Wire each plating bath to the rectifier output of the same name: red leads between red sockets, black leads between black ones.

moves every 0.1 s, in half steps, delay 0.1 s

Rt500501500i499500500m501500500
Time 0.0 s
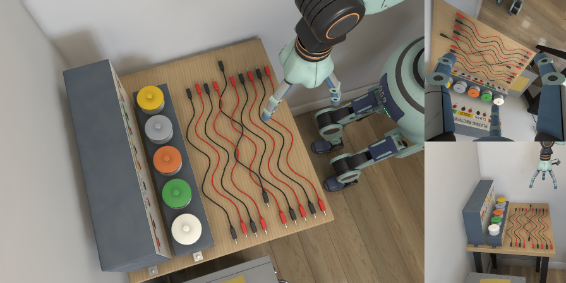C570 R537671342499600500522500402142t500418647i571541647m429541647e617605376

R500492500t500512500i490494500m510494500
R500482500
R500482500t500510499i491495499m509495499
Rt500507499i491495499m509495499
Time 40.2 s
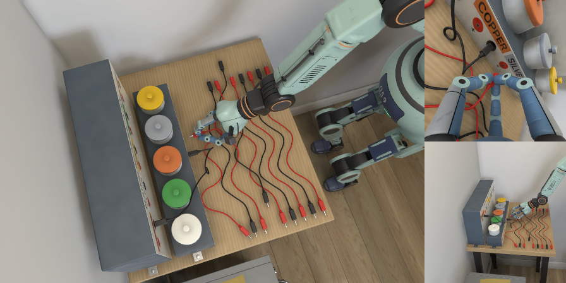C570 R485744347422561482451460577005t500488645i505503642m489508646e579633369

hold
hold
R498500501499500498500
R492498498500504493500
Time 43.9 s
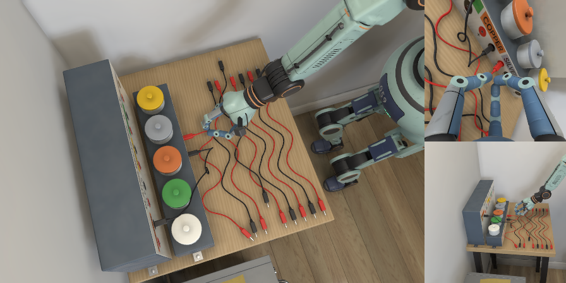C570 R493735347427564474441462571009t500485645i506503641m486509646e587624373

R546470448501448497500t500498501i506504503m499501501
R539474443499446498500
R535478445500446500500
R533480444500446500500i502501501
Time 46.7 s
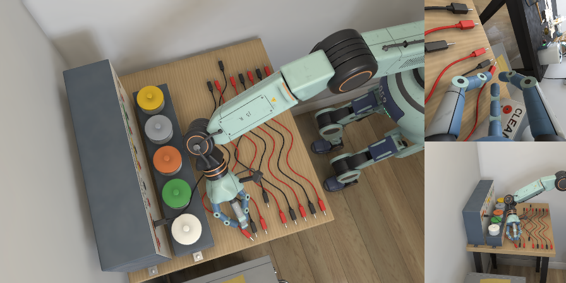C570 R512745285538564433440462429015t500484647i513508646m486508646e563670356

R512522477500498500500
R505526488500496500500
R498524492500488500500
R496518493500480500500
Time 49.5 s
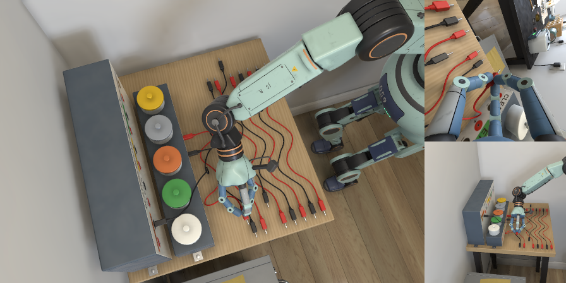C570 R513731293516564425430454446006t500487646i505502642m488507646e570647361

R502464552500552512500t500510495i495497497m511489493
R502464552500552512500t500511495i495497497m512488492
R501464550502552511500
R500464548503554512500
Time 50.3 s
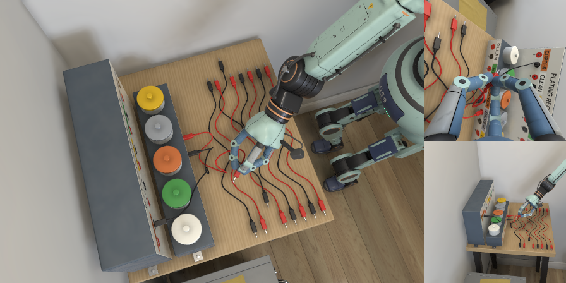C570 R511715315447561441420440509003t500487646i502501640m488506646e599615372

R490472538504542507500
R485476539505538504500
R479476540505536504500t500509495i500499500m510489493
R469478543505536504500t500511494i498498498m512488491
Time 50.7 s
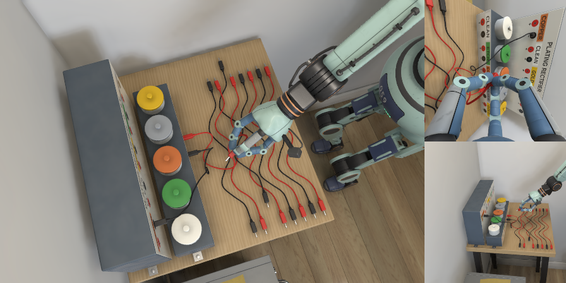C570 R508709324430560461429436530003t500487646i502501640m488506646e607610372

R450478554506538506500
R436478565506540506500i498499499
R419484572505536504500
R405488576506532503500
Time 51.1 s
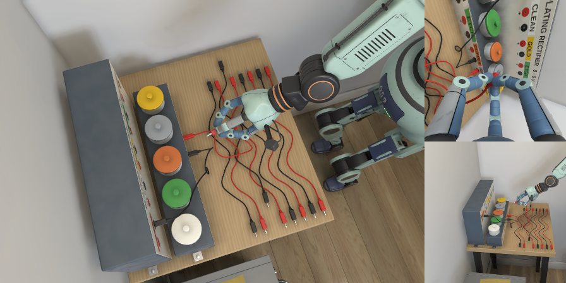C570 R497704336420558484442433545003t500487646i502501640m488506645e607610372

R397494573505526501500
R393496571504522502500
R392496569504520502500
R397496566504520502500
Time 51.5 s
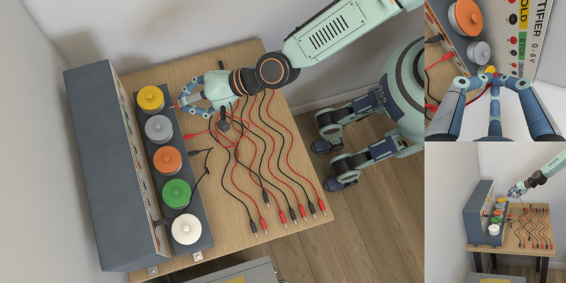C570 R475703352418558500451431553003t500487646i502501640m488506645e596617372

R410502547504516502500
R424510525502510503500
R439518505
R450520494
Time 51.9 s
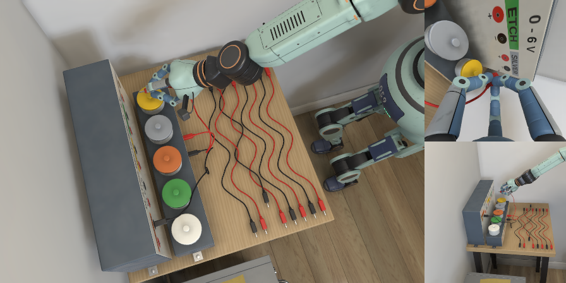C570 R457704361418557508457429556003t500487646i502501640m488506645e584627372

R470514492
R489504497t500510494i501501501m509489493
R498498501500500500500t500509496i504502503m507490495
hold
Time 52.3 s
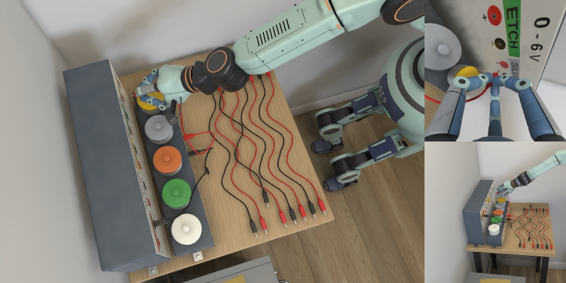C570 R451707359418557509457429556003t500487646i502501641m488506645e579632371

hold
Rt500505498m505494497
Rt500505497i501501500
hold
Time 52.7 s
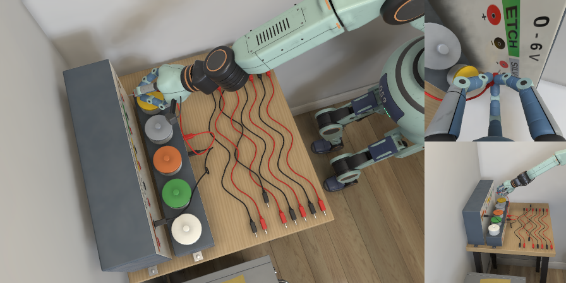C570 R451707359418557509457429556006t500487646i505503643m488507646e578632371

hold
R494498497502494496500
R485496495503488494500
R483498494501490495500
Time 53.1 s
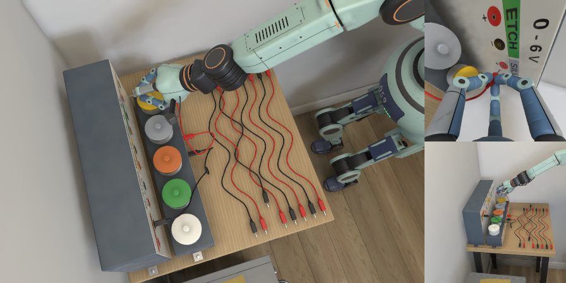C570 R450706359419558507454429554007t500487646i506503643m488507646e578633371

R485500495
R488500495500498500500
R489498497
R492500498
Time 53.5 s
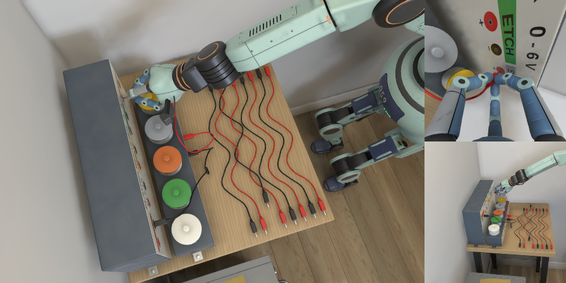C570 R448706358420559504451430552007t500487646i506503643m488507646e576635371

hold
Rt500507497i498499499m508494495
Rt500508496i497498498m509493494
Rt499509496i495497498m510492494
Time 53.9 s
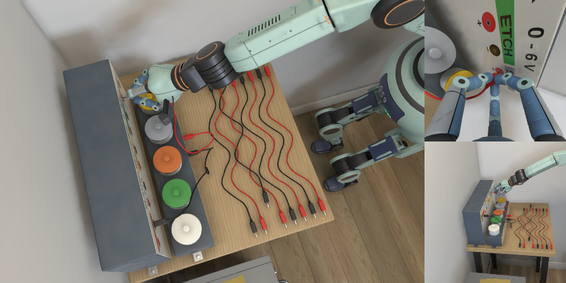C570 R447706358420559504451430552006t500487646i505503643m488506646e576636371

Rt499510495i495497497m511491493
Rt499511495i495497497m512489492
Rt499511494i495497496m513489491
R497502499t499513493i493496495m515488490
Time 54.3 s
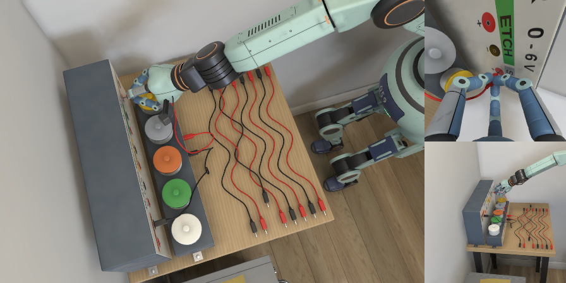C570 R447706358420559504451430552004t500487645i503501641m488506645e576636371

R493502500500498500500t499517490i488493491m520485485
R487502498501496502500t499518490m521485485
R485504497501496502500t499518490
R486506499t499518489
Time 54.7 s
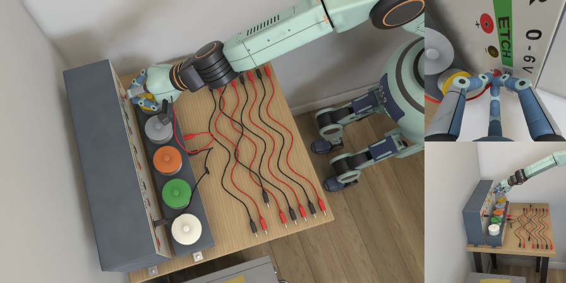C570 R446706357419559503451429551002t500487645i501500640m488506645e575636371

R486504499t499518489i490495493m521485485
R485504497t499518489
R482506497t499518490
R480506498
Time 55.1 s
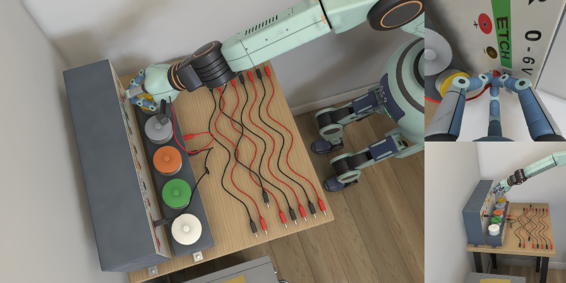C570 R445706357419559503451429551002t500487645i501500639m488505645e574638371

hold
Rt500518490i490495493m523489485
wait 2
R493504500t500510495i494497496m513493493
R499504503t500501500i499500500m501499500
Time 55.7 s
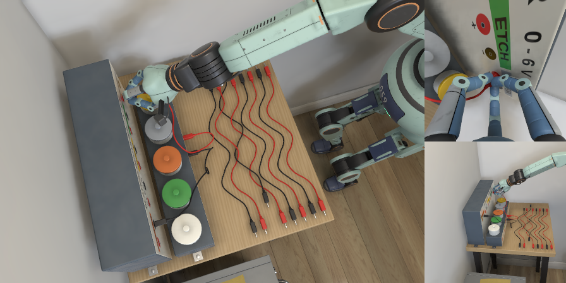C570 R444706357419559503450430551002t500487645i500500639m488506645e574639371

R516498507t500498500i502501500m498500500
R538490513498504501500t500498500i502501500m497500500
R570480522497514499500
R594474527495524499500i503502501m499500500
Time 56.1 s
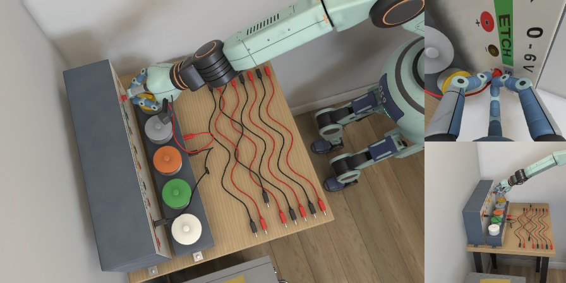C570 R447705358419558503451430552006t500484646i502500639m486506645e577634372

R591482526492538498500t500499500i508505504m500501500
R576494521490550499500t500498501i510506506m499502501
R560502516490554499500t500498501i509506505m499502501
R552502514488556500500i507504504m499502501
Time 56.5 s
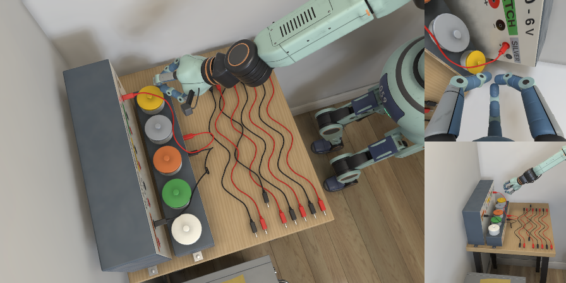C570 R466702364422559520467433567012t500484646i508504643m485507646e588623371

R550504515489558502500t500499500
R547504514489556502500
R547506514490556503500i501501500
R547506514491556505500i501501500
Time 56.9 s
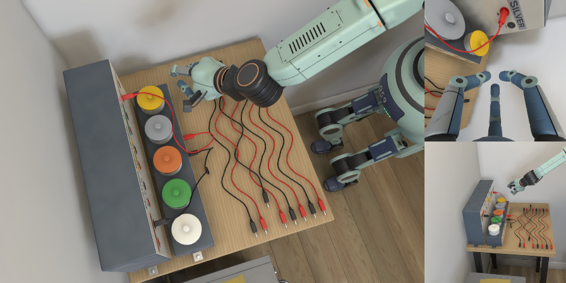C570 R477702368435561544498440580019t500482646i515508647m485509646e590623367

R547506514491556505500
R545504513491556508500
R543506514492556507500
R540510514493556508500
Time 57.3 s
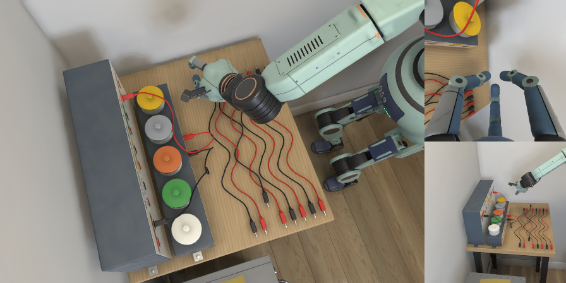C570 R488703372454563563534447578020t500482646i516509646m485509646e588625363

R530524513494554510500
R518540508496554509500
R502560503496554509500t500505498i493496497m507496497
R487576501497554511500t500502500i498499500m502499500
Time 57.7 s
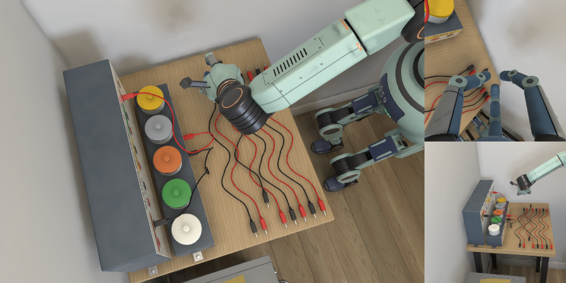C570 R495708375478564574566454559020t500482646i516509647m485509646e581633360

R477588500499554510500t500507497i492495496m508495496
R476594498499548510500t500498501i502501501m498501501
R482586501501532509500t500505498i493496497m507496497
R491574505500518504500t500497502i503502502m496502502
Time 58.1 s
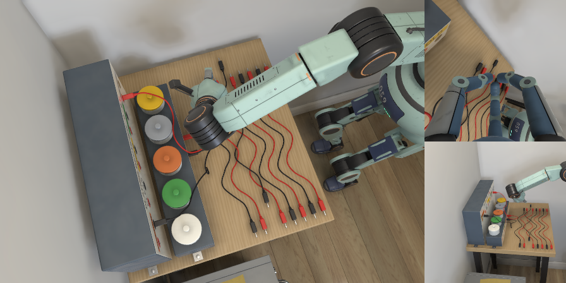C570 R492726375503564576587460530008t500487645i510506644m490505644e567658356

R497564506i503502502m497502502
R500556507
R500534504501500502500
R500512500
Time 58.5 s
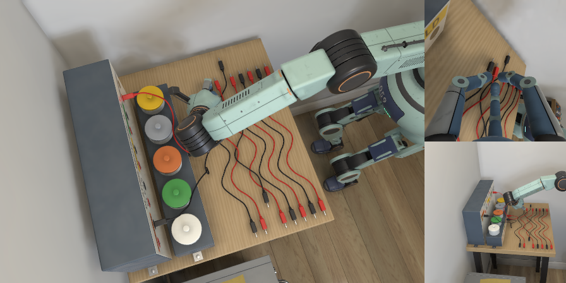C570 R491741376509564576590462522014t500485646i513507646m487507646e562671356

hold
hold
hold
R501508518
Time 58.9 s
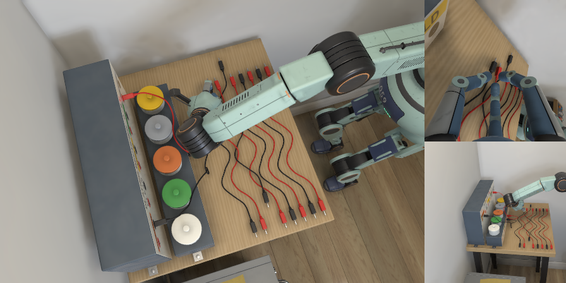C570 R491743376508564576590462522015t500484647i513508646m487507646e562672356

R502514536
R504516544
R504518539499502498500
R503522526
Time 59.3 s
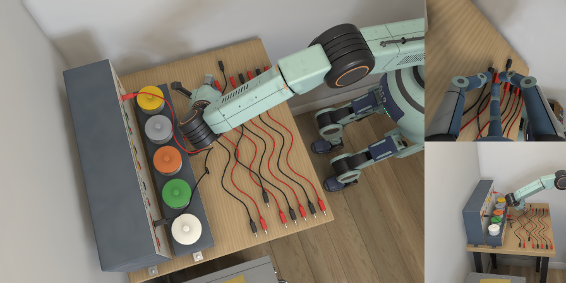C570 R492745383509564576590462522015t500484647i513508646m487507646e562670359

R501526513500498500500
R498520504500488500500
R496510498498478501500
R496506498498472501500m498499500
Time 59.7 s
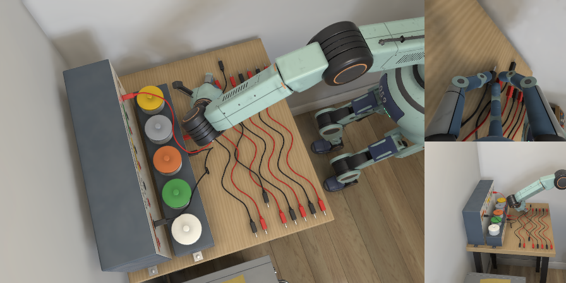C570 R491750386505564576588462527015t500484647i513508647m488509646e561670360

R495504499500472500500
R496502498500472500500
R497502499500472500500
R497504499500472500500
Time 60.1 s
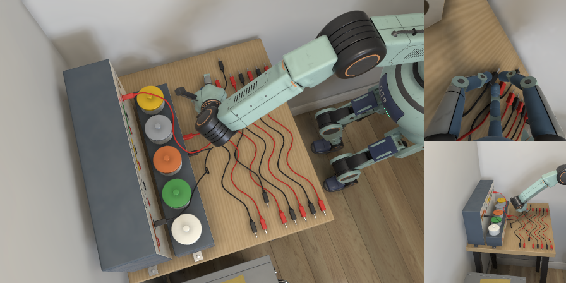C570 R490751385489564576581462545015t500484646i513508647m486508646e564661360

R497506499500474500500
R499506498500484500500t500504498i494496497m506496497
Rt500508496i488493493m512492493
R500506500t500511495i484491491m515490491
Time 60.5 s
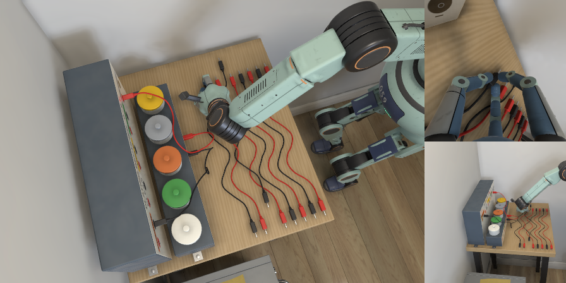C570 R489751385477564573573462556011t500487645i511506645m488508646e567655360

Ri489494493
Rt500509496i494496496m513489492
hold
R500498500m512488492
R500488500i494497497
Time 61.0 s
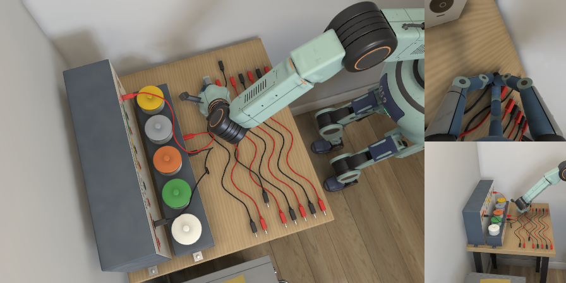C570 R489751385477564573573462556004t500489645i504503641m489509645e567655360

R501472497t500507496i497499499m509489493
R503458494t500506497i501501501m507490495
R503452489
R504452486
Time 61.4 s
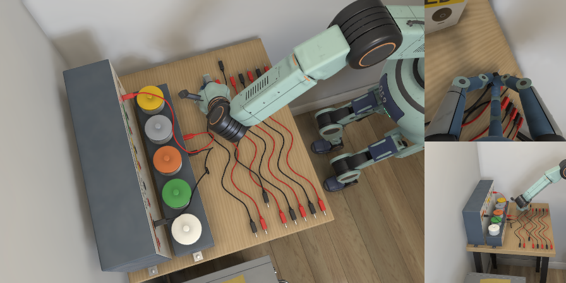C570 R490746384477564573573462556004t500488645i503502641m489508646e568652360

R503462489
R502480496
R500496500t500505498m505492496
Rt500504498i502501501m503493497
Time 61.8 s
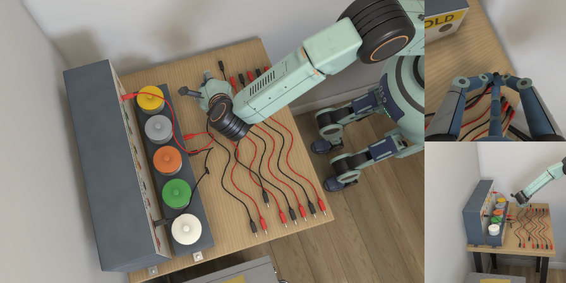C570 R490738382477564573573462556005t500488645i504503642m489508646e571647360

hold
hold
R506492494500486500500
R512482489500472500500
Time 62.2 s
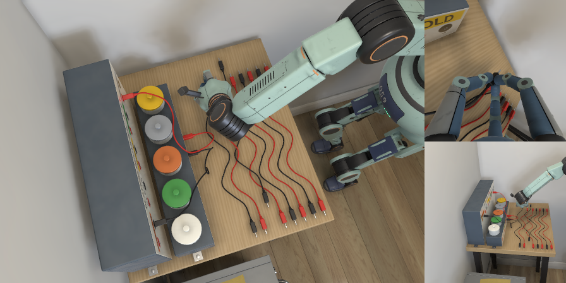C570 R490738382477564573573462556006t500487646i505503642m488507646e571648360

R519472485498458501500
R522470483498452501500
R523470480500450500500m505493496
R520474479500448500500t500506497i498499499m506492495
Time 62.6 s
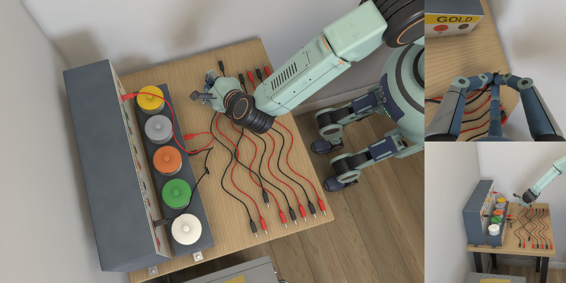C570 R493733379457564564555462575007t500487646i506503642m488507646e579634362

R516478479500448500500t500505497i500499500m505493496
R511484480500448500500t500506497i498499499m506492496
R506492478500448500500t500505498i501500501m504493497
R500500477500448500500t500506497i499499499m506492496
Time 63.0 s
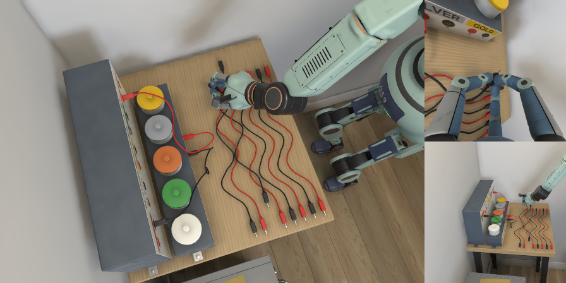C570 R496729374436563543522462590006t500487645i505503642m488507645e589623367

R495508475498448501500t500505498i501500501m505494497
R491514473498448501500t500506497i499500499m506493496
R486518471501448502500t500507497i497499499m508491495
R481522472501448502500t500509496i496498497m509490494
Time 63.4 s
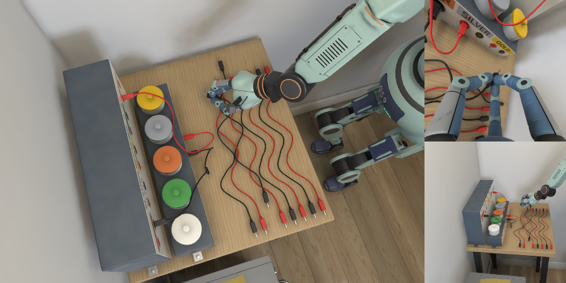C570 R495730367424563515487462592006t500487646i505502642m488507646e592620372

R479526471498448501500t500510495i495497497m511490493
R477530472498452501500t500511494i495497497m512489492
R470532476498466501500i496498498
R464536482500482500500
